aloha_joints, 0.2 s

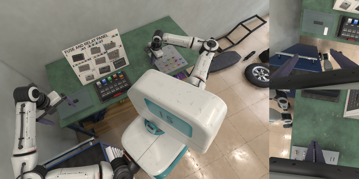R joints 109 76 -107 104 -82 86 -45, 424 -398 925, 3 9 -100, 95 -32 0, 4. L joints 124 47 -100 86 112 -107 41, 468 283 1117, 0 0 -100, 0 -100 0, 128. Torso joints 335. Base. Camera 25 133 1822, 34 -27 -90, -71 -70 -5
[2.163, 0.820, -1.741, 1.506, 1.959, -1.861, 0.710, 1.00, 1.894, 1.329, -1.875, 1.806, -1.430, 1.498, -0.782, 0.03, 0.335, 0.000, 0.000, 0.000]

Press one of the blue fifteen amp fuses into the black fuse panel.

[2.162, 0.821, -1.741, 1.507, 1.959, -1.860, 0.709, 1.00, 1.862, 1.215, -1.850, 1.831, -1.416, 1.461, -0.649, 0.00, 0.335, 0.000, 0.000, 0.000]
